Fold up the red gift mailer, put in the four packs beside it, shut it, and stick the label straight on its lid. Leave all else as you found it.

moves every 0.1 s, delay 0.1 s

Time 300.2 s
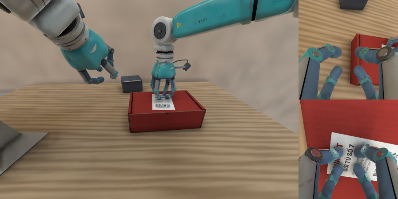C528 R512547345500600500444500417030t500478623i522500623m500522623r478500623e562478295 L468520327507567574552434555034t500524623i523500623m500476623r477500623e405441289 E500528

R511455496t500477500i522500500m500522500r477500500 L497493499t500518500i519500500m500482500r481500500
R521458490t500487499i515500499m500515499r485500499 L498493498m500487500
R533469488t500496500r494500500 L498493499r493500500
R541480487i502500500m500502500 L498494500
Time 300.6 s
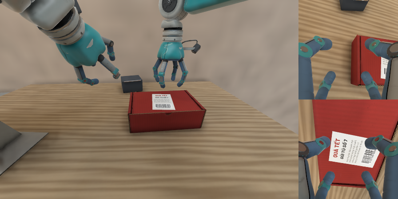C528 R520531343500600501444501417071t500457623i542500623m500542623r458500623e575468295 L467518327507567574552434555069t500542623i541500623m500459623r459500623e404440287 E500528

R545485485t500501500 L498494499
R545485484 L498493498
R545486483 L497493498
R544487484 L497494499
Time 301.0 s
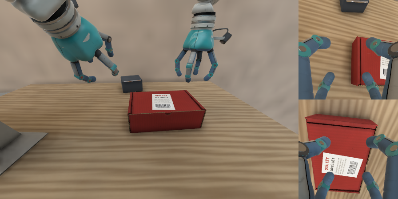C528 R540525336500600501444501417071t500458623i542500623m500542623r457500623e595463290 L466516326507567574552434555070t500542623i542500623m500459623r458500623e402438286 E500528

R544487485 L498494499
R545486485 L498494499
R545486484 L497494499
R542487485 L497494498
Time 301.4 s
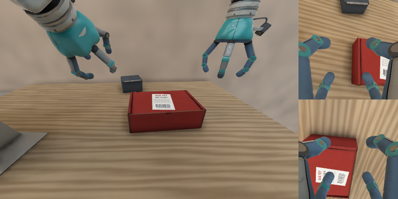C528 R559520330500600501444501417071t500458623i542500623m500542623r457500623e612460280 L465514327507567574552434555070t500542623i542500623m500458623r458500623e401437285 E500528

R526491490
hold
hold
L500499500
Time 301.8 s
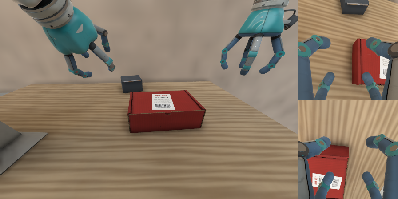C528 R565518327500600500444500417071t500458623i542500623m500542623r457500623e617458276 L464513326507567574552434555070t500542623i542500623m500458623r458500623e400436284 E500528

hold
hold
L500498499
L500498498
hold
